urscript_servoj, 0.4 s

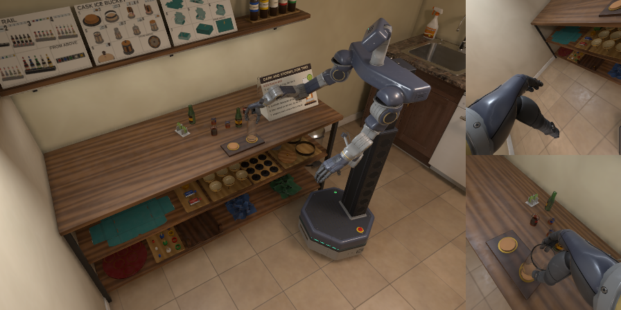R joints 42 50 -62 92 13 -91 78, 589 -263 168, 19 17 -97, 65 -76 0, 52, tips 15 13 124, 24 79 125, 7 80 126, -10 43 56, -22 42 51. L joints -4 21 44 128 13 -115 -34, 380 312 193, 0 -4 -100, -100 4 -1, 96, tips 15 12 123, 21 -106 124, 4 -106 125, -13 -107 122, -28 -104 102. Torso joints 681. Base. Camera 1064 1273 1328, -16 -73 -67, -97 25 -3
servoj([0.7281, 0.8662, -1.0805, 1.6020, 0.2203, -1.5799, 1.3603]) # right
rq_move(117) # right
set_thumb([0.015, 0.013, 0.124]) # right
set_index([0.024, 0.079, 0.125]) # right
set_middle([0.007, 0.080, 0.126]) # right
set_ring([-0.010, 0.043, 0.056]) # right
set_little([-0.022, 0.042, 0.051]) # right
servoj([-0.0759, 0.3645, 0.7747, 2.2292, 0.2323, -2.0149, -0.5992]) # left
rq_move(0) # left
set_thumb([0.015, 0.012, 0.123]) # left
set_index([0.021, -0.106, 0.124]) # left
set_middle([0.004, -0.106, 0.125]) # left
set_ring([-0.013, -0.107, 0.122]) # left
set_little([-0.028, -0.104, 0.102]) # left
set_torso([0.681])
set_base([0.000, 0.000, 0.0000])

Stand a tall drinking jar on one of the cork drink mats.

servoj([0.7339, 0.8488, -1.0893, 1.5954, 0.2065, -1.5598, 1.3611]) # right
rq_move(151) # right
set_thumb([0.015, 0.011, 0.124]) # right
set_index([0.024, 0.080, 0.125]) # right
set_middle([0.006, 0.081, 0.126]) # right
set_base([0.000, 0.000, 0.0001])
